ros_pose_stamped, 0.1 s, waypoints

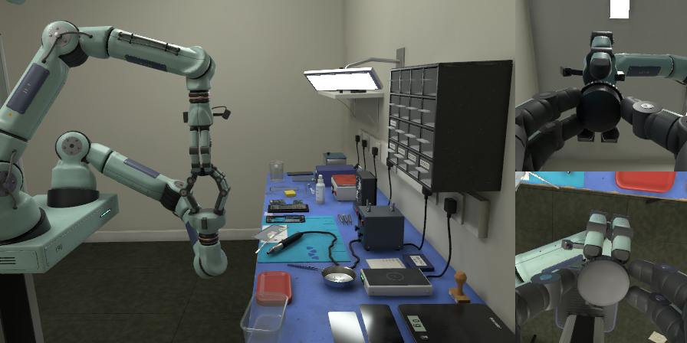R 585 -52 347, 0 0 -100, 4 -100 0, 53, tips 0 -39 177, 15 37 178, -15 37 178. L 583 -53 314, 0 0 100, -100 7 0, 35, tips 0 29 176, 15 -28 178, -15 -28 177. Camera 809 -1194 572, -6 97 -22, 100 5 -4
right_pose: {position: {x: 0.5848, y: -0.0517, z: 0.3470}, orientation: {x: -1.000, y: -0.018, z: -0.001, w: 0.000}}
right_gripper: {position: 0.0532}
right_thumb: {thumb_x: 0.0000, thumb_y: -0.0386, thumb_z: 0.1766}
right_index: {index_x: 0.0152, index_y: 0.0369, index_z: 0.1780}
right_middle: {middle_x: -0.0152, middle_y: 0.0372, middle_z: 0.1781}
left_pose: {position: {x: 0.5828, y: -0.0532, z: 0.3136}, orientation: {x: 0.000, y: -0.002, z: 0.682, w: 0.732}}
left_gripper: {position: 0.0348}
left_thumb: {thumb_x: 0.0000, thumb_y: 0.0290, thumb_z: 0.1756}
left_index: {index_x: 0.0152, index_y: -0.0281, index_z: 0.1776}
left_middle: {middle_x: -0.0152, middle_y: -0.0284, middle_z: 0.1774}

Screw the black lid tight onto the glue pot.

right_pose: {position: {x: 0.5847, y: -0.0516, z: 0.3470}, orientation: {x: -1.000, y: -0.017, z: -0.001, w: 0.001}}
right_gripper: {position: 0.0310}
right_thumb: {thumb_x: 0.0000, thumb_y: -0.0225, thumb_z: 0.1738}
right_index: {index_x: 0.0152, index_y: 0.0251, index_z: 0.1762}
right_middle: {middle_x: -0.0152, middle_y: 0.0247, middle_z: 0.1764}
left_pose: {position: {x: 0.5825, y: -0.0529, z: 0.3134}, orientation: {x: 0.001, y: -0.002, z: 0.682, w: 0.732}}
left_gripper: {position: 0.0204}
left_thumb: {thumb_x: 0.0000, thumb_y: 0.0060, thumb_z: 0.1669}
left_index: {index_x: 0.0152, index_y: -0.0109, index_z: 0.1723}
left_middle: {middle_x: -0.0152, middle_y: -0.0112, middle_z: 0.1720}
